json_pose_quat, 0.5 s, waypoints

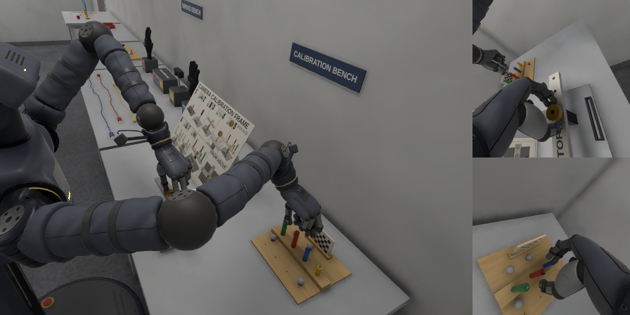R 650 -360 107, 0 0 -100, 50 -86 0, 40, tips 15 20 124, 24 75 126, 6 75 126, -10 40 66, -22 39 60. L 381 -113 121, -1 -1 -100, -31 95 0, 35, tips 15 -21 124, 24 -72 125, 6 -72 125, -10 -40 65, -21 -39 58. Base. Camera 192 -737 683, 44 70 -55, 87 -49 8
{"right": {"position": [0.650, -0.360, 0.107], "rotation": [0.003, -0.965, -0.261, 0.000], "gripper": 0.040, "thumb": [0.015, 0.020, 0.124], "index": [0.024, 0.075, 0.126], "middle": [0.006, 0.075, 0.126], "ring": [-0.010, 0.040, 0.066], "little": [-0.022, 0.039, 0.060]}, "left": {"position": [0.381, -0.113, 0.121], "rotation": [0.006, 0.155, -0.988, 0.002], "gripper": 0.035, "thumb": [0.015, -0.021, 0.124], "index": [0.024, -0.072, 0.125], "middle": [0.006, -0.072, 0.125], "ring": [-0.010, -0.040, 0.065], "little": [-0.021, -0.039, 0.058]}, "base": [0.000, 0.000, 0.000]}

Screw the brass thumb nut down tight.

{"right": {"position": [0.650, -0.361, 0.107], "rotation": [0.003, -0.965, -0.261, -0.001], "ring": [-0.010, 0.040, 0.065]}, "left": {"position": [0.382, -0.112, 0.122], "rotation": [0.000, 0.505, -0.863, 0.003], "thumb": [0.014, -0.021, 0.124], "index": [0.023, -0.072, 0.125], "little": [-0.021, -0.039, 0.059]}}
